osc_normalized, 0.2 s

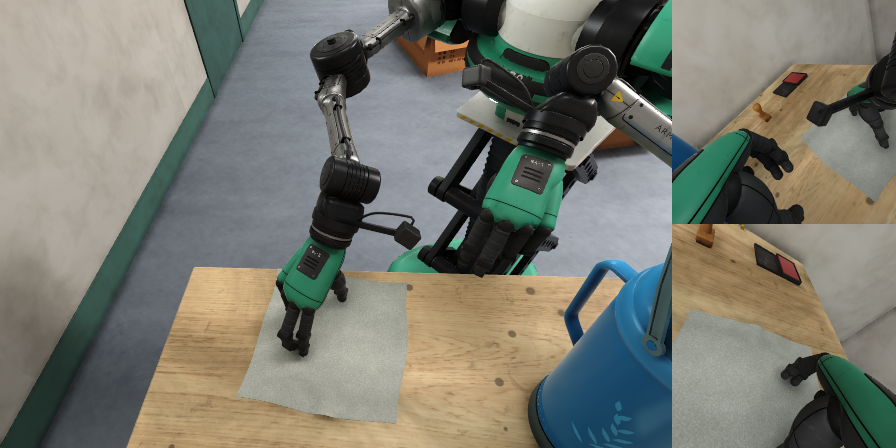R 640 57 914, 1 1 -100, 98 20 1, 90, tips 15 -6 125, 24 99 125, 6 100 125, -10 40 66, -21 39 60. L 468 180 1051, 14 -8 -99, -92 -37 -10, 36, tips 15 -21 124, 24 -72 126, 6 -72 125, -10 -40 66, -21 -39 59. Camera 799 320 1464, -41 -53 -74, -75 65 -5

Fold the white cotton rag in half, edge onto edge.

[0.000, 0.000, 0.000, 0.000, 0.000, 0.000, -0.88, 0.000, 0.000, 0.000, 0.000, -0.006, 0.000, 0.000, 0.000, 0.000, 0.000, 0.000, 0.000, 0.000, 0.000, 0.000, 0.012, 0.002, -0.008, 0.000, 0.000, 0.000, 0.25, 0.000, 0.000, 0.000, 0.000, 0.000, 0.000, 0.000, 0.000, 0.000, 0.000, 0.000, 0.000, 0.000, 0.000, 0.000]
